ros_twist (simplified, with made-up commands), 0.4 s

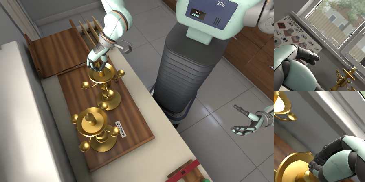R 546 -253 313, 1 -1 -100, 83 -56 1, 0, tips 21 39 99, 18 46 103, 5 54 104. L 416 293 248, 17 -98 9, -98 -18 -9, 81, tips 13 10 103, 18 -89 104, 3 -89 105. Camera 807 71 829, -43 -24 -87, -53 85 2

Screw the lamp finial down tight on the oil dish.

right_twist: {linear: {x: 0.006, y: 0.001, z: 0.003}, angular: {x: 0.00, y: -0.01, z: 0.00}}
right_gripper: {position: 0.000}
right_thumb: {thumb_x: 0.000, thumb_y: 0.003, thumb_z: -0.002}
right_index: {index_x: -0.001, index_y: -0.006, index_z: -0.001}
right_middle: {middle_x: 0.000, middle_y: -0.004, middle_z: -0.001}
left_twist: {linear: {x: -0.001, y: 0.000, z: 0.001}, angular: {x: 0.00, y: 0.00, z: 0.00}}
left_gripper: {position: 0.081}
left_thumb: {thumb_x: 0.000, thumb_y: 0.000, thumb_z: 0.000}
left_index: {index_x: 0.000, index_y: 0.000, index_z: 0.000}
left_middle: {middle_x: 0.000, middle_y: 0.000, middle_z: 0.000}
